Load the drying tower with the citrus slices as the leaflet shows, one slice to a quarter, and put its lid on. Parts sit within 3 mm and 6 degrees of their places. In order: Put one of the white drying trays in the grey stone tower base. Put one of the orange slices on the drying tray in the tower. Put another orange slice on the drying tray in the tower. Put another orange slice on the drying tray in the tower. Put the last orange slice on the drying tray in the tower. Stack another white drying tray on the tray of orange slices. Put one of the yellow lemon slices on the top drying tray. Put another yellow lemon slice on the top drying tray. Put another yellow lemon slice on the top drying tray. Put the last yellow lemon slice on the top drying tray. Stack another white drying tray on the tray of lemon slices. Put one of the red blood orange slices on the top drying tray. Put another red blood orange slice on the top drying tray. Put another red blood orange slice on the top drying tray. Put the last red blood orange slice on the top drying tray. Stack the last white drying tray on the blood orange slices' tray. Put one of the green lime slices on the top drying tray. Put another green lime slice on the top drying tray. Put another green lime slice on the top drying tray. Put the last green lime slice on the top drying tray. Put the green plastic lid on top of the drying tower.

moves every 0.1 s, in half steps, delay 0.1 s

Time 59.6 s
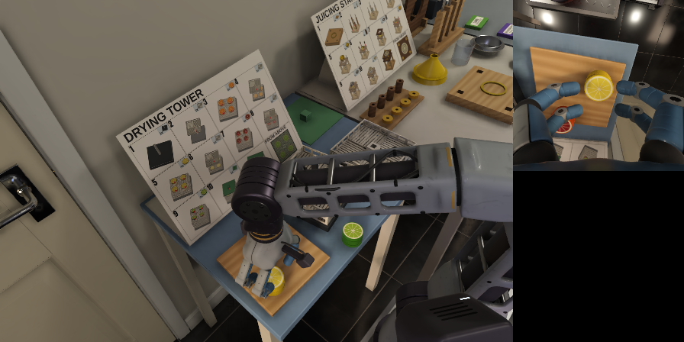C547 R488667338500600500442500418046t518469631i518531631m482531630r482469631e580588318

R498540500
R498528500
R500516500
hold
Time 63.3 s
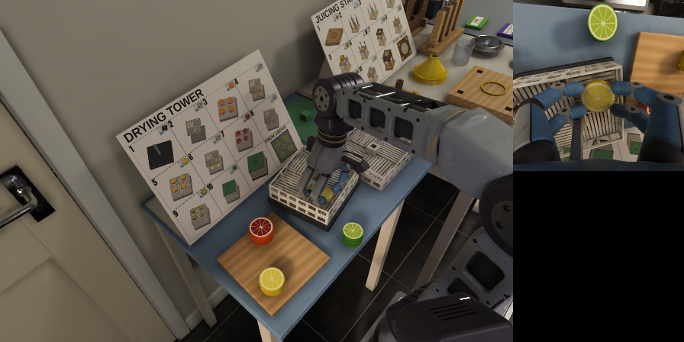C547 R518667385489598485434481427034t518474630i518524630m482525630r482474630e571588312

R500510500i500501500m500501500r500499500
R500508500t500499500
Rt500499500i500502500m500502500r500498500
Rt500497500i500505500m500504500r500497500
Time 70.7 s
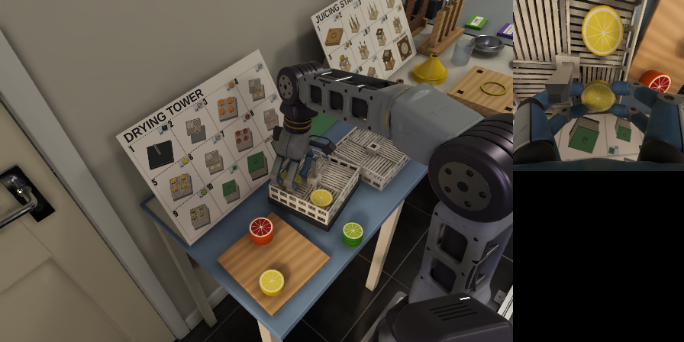C547 R502667396489598484454481413034t519474630i518524630m482526630r482474631e561588329

R500508498
Rt500498500i500502500m500502500r500498500
Rt500496500i500505500m500504500r500496500
Ri500506500m500504500r500496499
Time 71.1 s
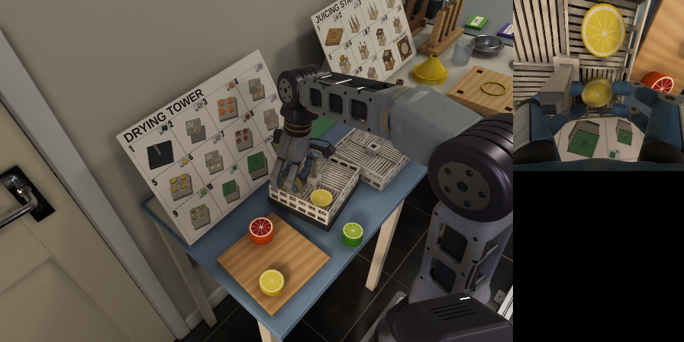C547 R502669396489598484454481413036t519473630i518525630m482527630r482473631e561588329

hold
hold
R500482500m500501500r500499500
R500460500
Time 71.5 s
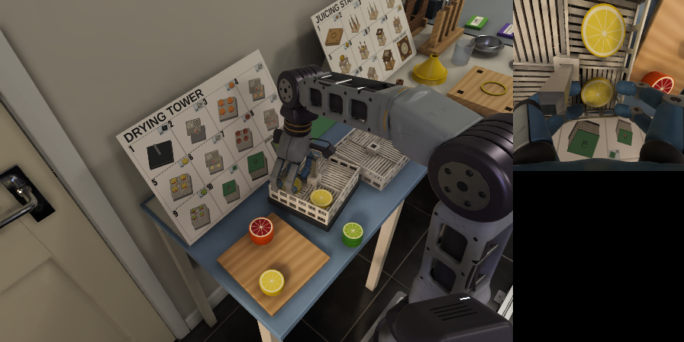C547 R502669396489598484454481413045t519469630i518531630m482530630r482469630e561588329

R500432500
R499416496
R494412477502502498500
R488426451503504496500
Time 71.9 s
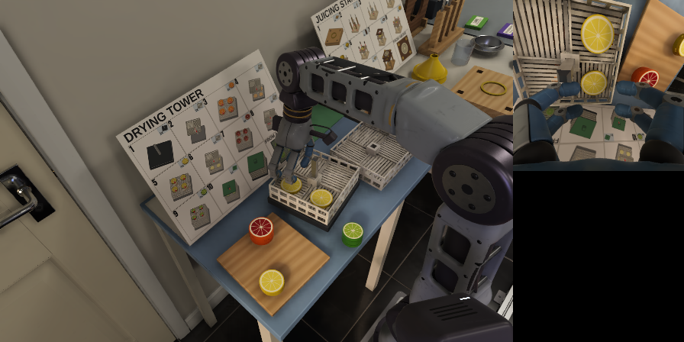C547 R502657396489598485454481413046t519469630i518531630m482531630r482469630e562588327

R481468422505504495500
R476514404505506495500
R474540392507506493500
R474544392507506493500
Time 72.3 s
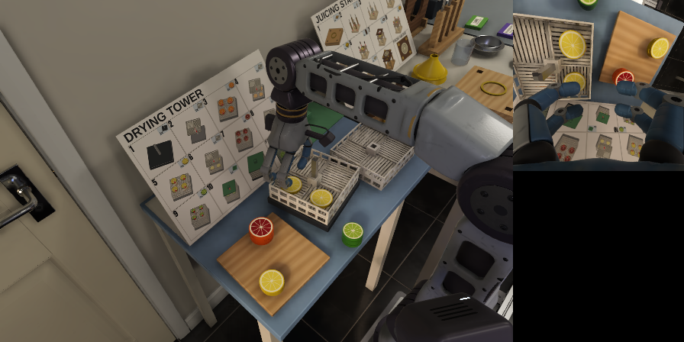C547 R498649382491599488451486414046t519469630i518531630m482531630r482469630e568588319

R474542392507506495500
R474542392505506495500
R474542392505506495500
R474544394507506495500
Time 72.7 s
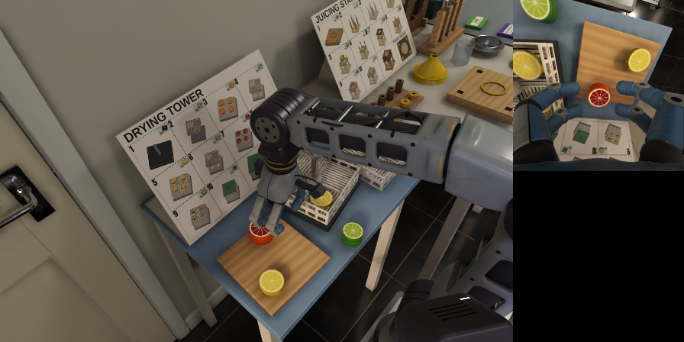C547 R493658361496600495447493416046t519469630i518531630m482531630r482469630e577588314

R476542403507506495500
R478540417505506495500
R485536447
R492532474
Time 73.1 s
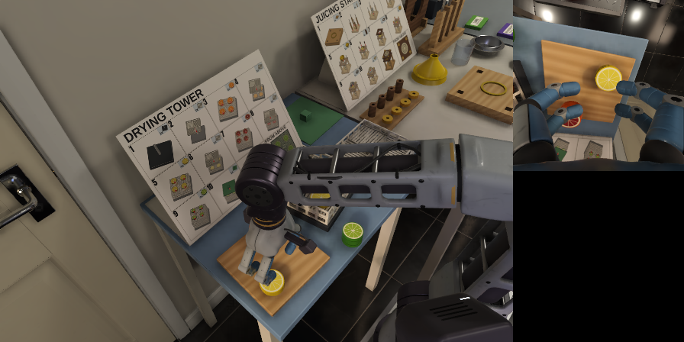C547 R489667341500600500443500418046t519469630i518531630m482531630r482469630e580589317

R499520494
hold
R500500500
R500500500
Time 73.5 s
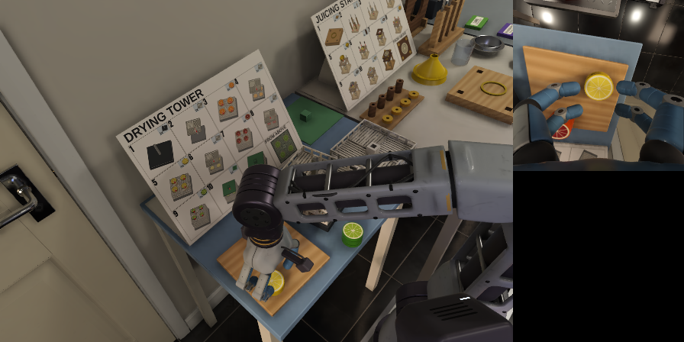C547 R488671338500600500443500418046t519469630i518531630m482531630r482469630e579588318

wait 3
R500518500
R498536498
R498540498
R498530500
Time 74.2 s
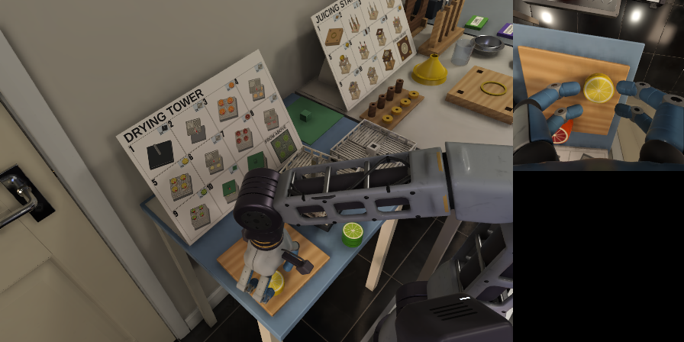C547 R488674338500600500443500418046t519469630i518531630m482531630r482469630e578588318

R500518500
hold
hold
hold
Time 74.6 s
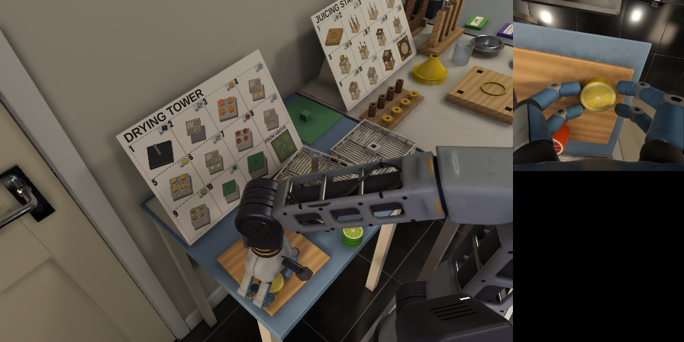C547 R488679337500600500443500418046t519469630i518531630m482531630r482469630e577588318

Rt500505500i500497500m500497500r500503500
Rt500506500i500493500m500495500r500505500
R500502500i500495500
Rt500503500i500495500m500495500r500505500
Rt500497500i500495500m500500501r500505500
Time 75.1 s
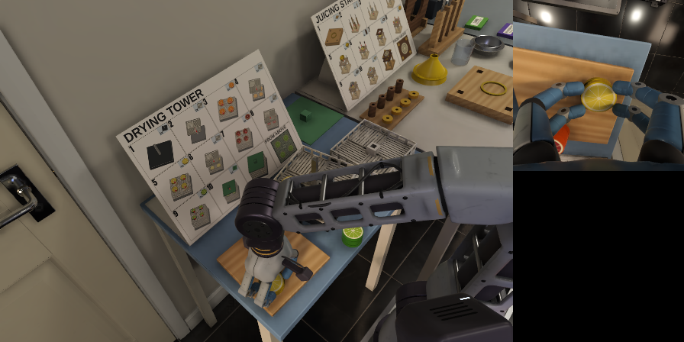C547 R488679337500600500443500418036t519474630i518526630m482527631r482473630e577588318

R500498500t500498500i500499500m500499500r500501500
R500484502t500500499i500496498m500496498r500504498
R503468507t500503499i500494497m500494497r500506497
R510456526502502498500
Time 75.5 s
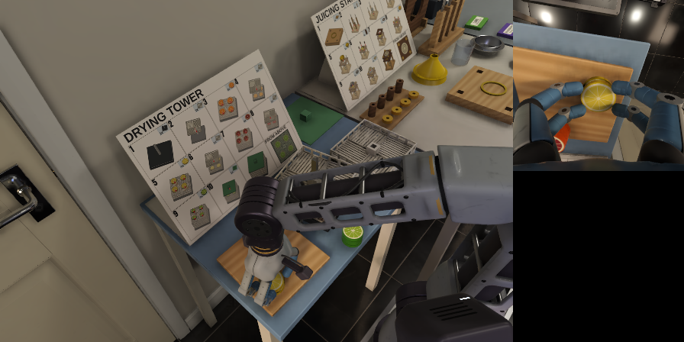C547 R488678338500600500443500418036t519473630i518525631m482527631r482474631e577588318

R518452550i500496499m500495499r500506498
R524452573505504497500m500496499
R530454586507504497500
R533458593507504495500i500496498m500495498
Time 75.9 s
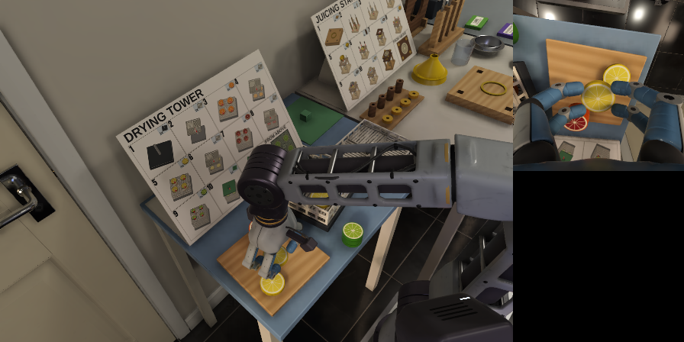C547 R492667349501600502441502419034t519474630i518524630m482526630r482474631e579588316

R534458595507504495500
R532458595507506495500
R534456595509506495500
R532458595509504495500
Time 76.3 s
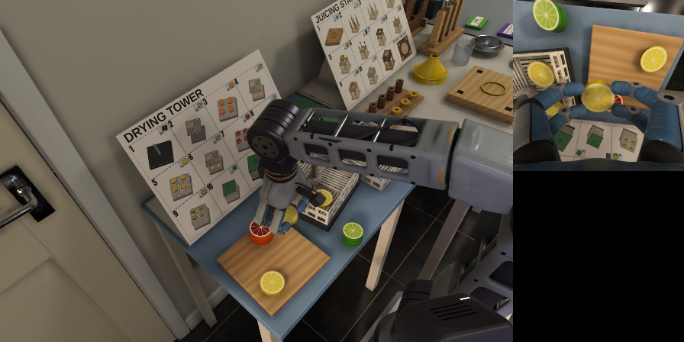C547 R498659368504600505438507422034t519474630i518524630m482526630r482474631e577588314

R532458595507504495500
R532458595507504495500
R532456595507504495500
R532458595509504493500i500496499
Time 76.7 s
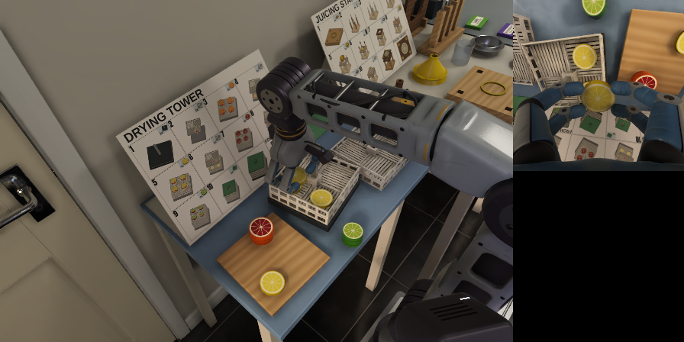C547 R504651385506599509437511423034t519474630i518524630m482526630r482474631e571588316

R532462595509504493500
R533482593507506495500
R529510588507504497500
R521552565505504497500
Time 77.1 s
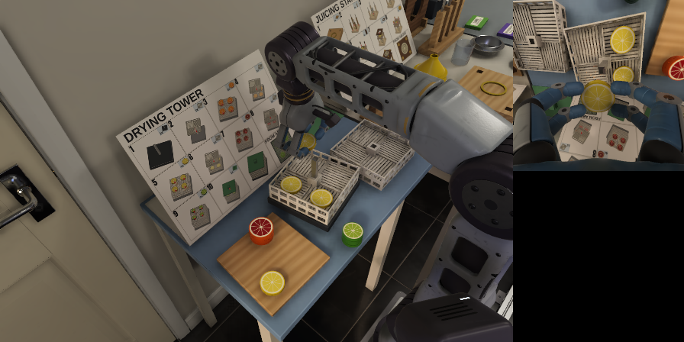C547 R511644406510599513434516426033t519474630i518524630m482526630r482474631e565588322

R512582535505502497500
R504594513
R500582502
R498562500
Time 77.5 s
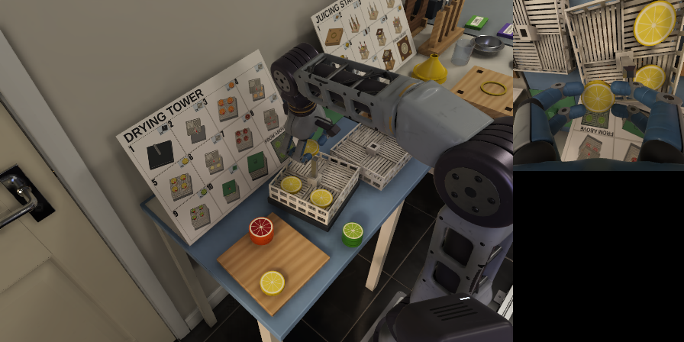C547 R514660413511598515434519427033t519474630i518524630m482526630r482474631e562588327

R498540500t500502499
R500520500
hold
Rr500506498
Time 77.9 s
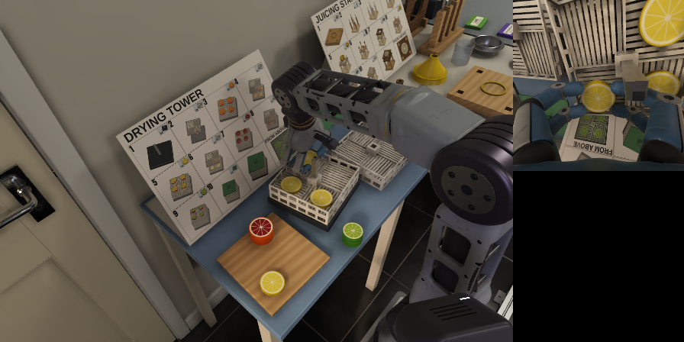C547 R513667413511598516434519427033t519474630i518524630m482526630r482474631e561588328

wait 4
R500506498t500501499i500498499m500498499r500503499
R500510498t500500501i500499500m500499500r500501500
R500510498t500499500i500501500m500501500r500499500
R500508500
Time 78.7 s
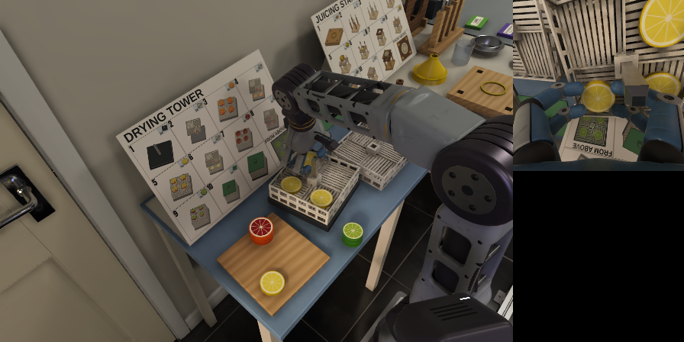C547 R513668413511598516434519427034t519474630i518524630m482526630r482474631e561588327

Rt500498500i500502500m500502500r500498500
Rt500497500i500505500m500503500r500497500
Rt500496500i500506500m500504500r500496500
hold
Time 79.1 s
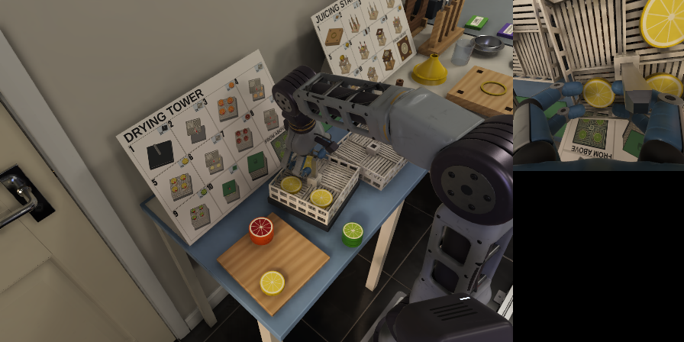C547 R513669413511598516434519427038t519472630i518526630m482527630r482472631e561588328

Rt500498501
R500496500
R500482500i500501500m500501500
R500460500
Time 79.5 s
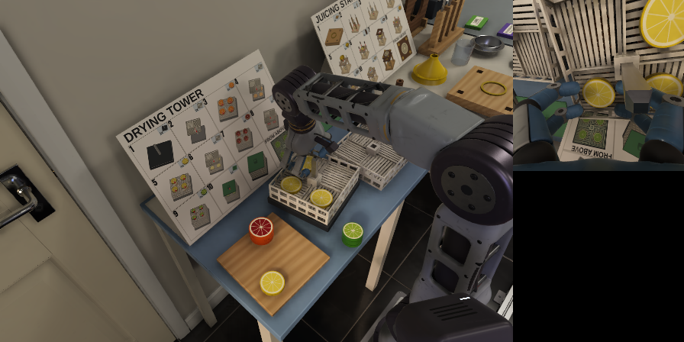C547 R513669413511598516434519427046t519469631i518530630m482530630r482469631e561588328

R500434498
R499414496
R493404481498498502500
R486412461
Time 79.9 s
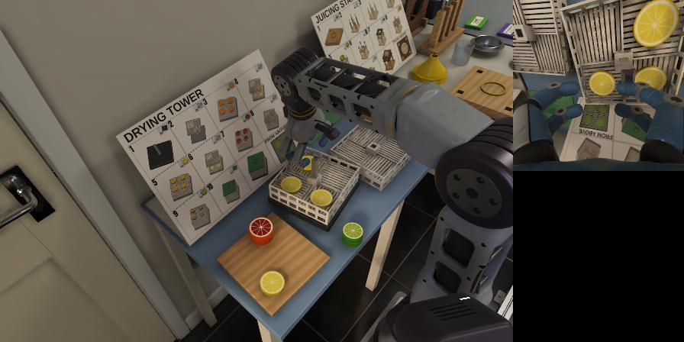C547 R513657412511598516434519428046t519469631i518531630m482531630r482469631e562588326

R477448431495496503500
R469492409493496503500
R465522399493496505500
R463536398493496505500
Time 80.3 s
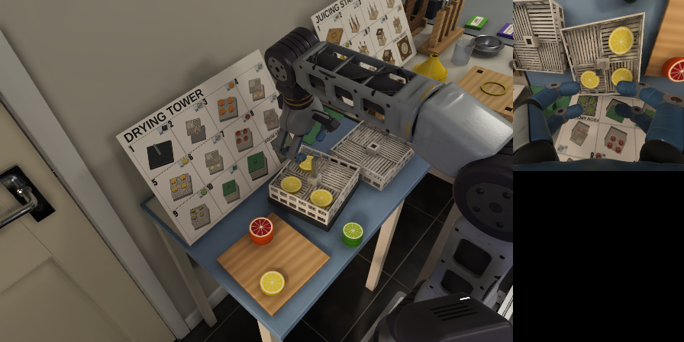C547 R509646400509599514435516426046t519469631i518531630m482531630r482469631e566588320

R465540399491494505500
R465540399491494505500
R465540397491496505500
R465540399493496505500
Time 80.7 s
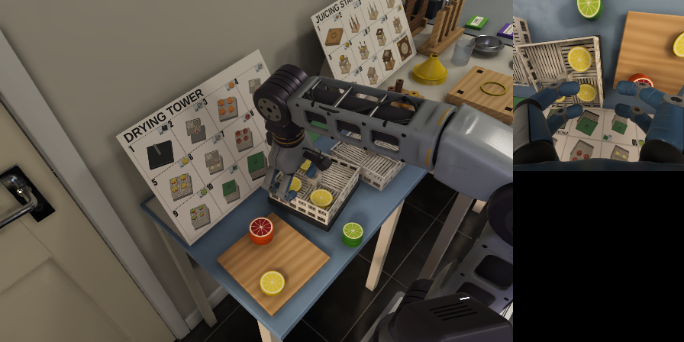C547 R502653379506599509437511423046t519469631i518531630m482531630r482469631e573588315

R463540398491494505500
R463540398491494505500
R463540398491496505500
R466540401493496505500
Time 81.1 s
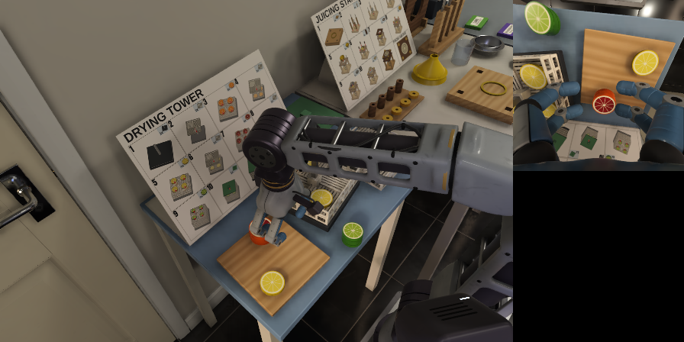C547 R496660361504600506440507421046t519469631i518531630m482531630r482469631e578588315

R469538409493496505500
R474536427493496505500
R482536454
R492532478
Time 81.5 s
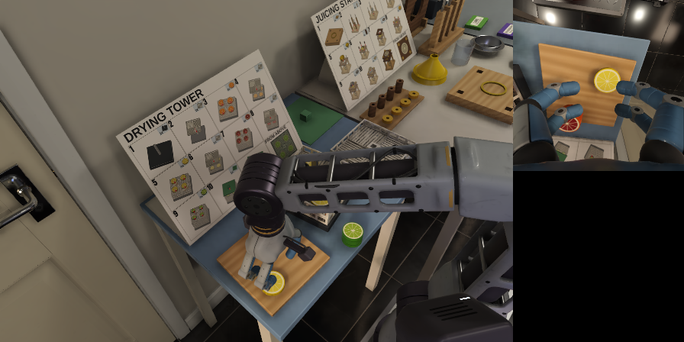C547 R489669340501600502442502419046t519469631i518531630m482531630r482469631e579588318

R497520493498500502500
hold
hold
hold
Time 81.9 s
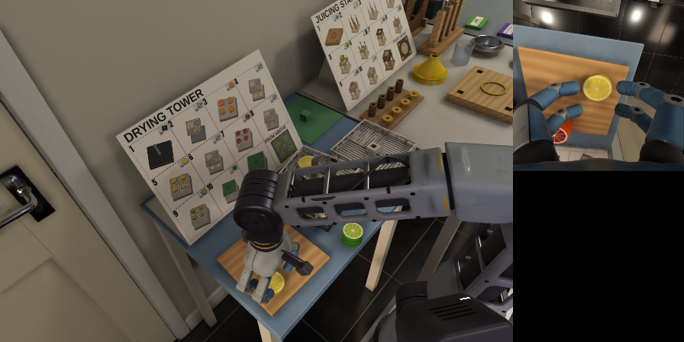C547 R488673337500600500442500418046t519469631i518531630m482531630r482469631e578588318

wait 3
R500518502
R500536502
R502540502
R502530500
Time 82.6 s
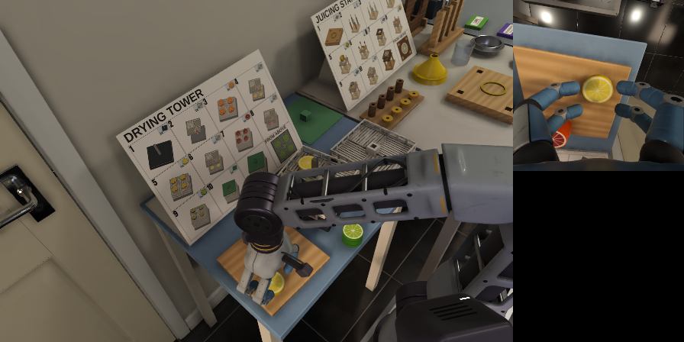C547 R488676338500600500442500418046t519469631i518531630m482531630r482469631e577588318

R500516500
R500506500
hold
hold
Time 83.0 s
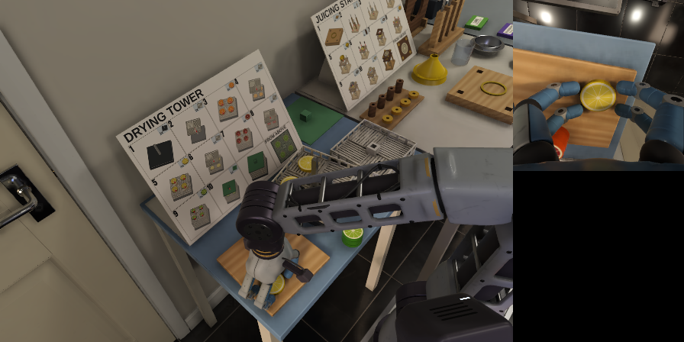C547 R488680338500600500442500418046t519469631i518531630m482531630r482469631e576588319

R500500500t500502500i500497501m500497501r500504500
R500502500t500506500i500495501m500493501r500505500
Rt500509500i500495500m500495500r500505500
Rt500505500i500495500m500495500r500505500
Rt500498500i500495500m500499500r500505500
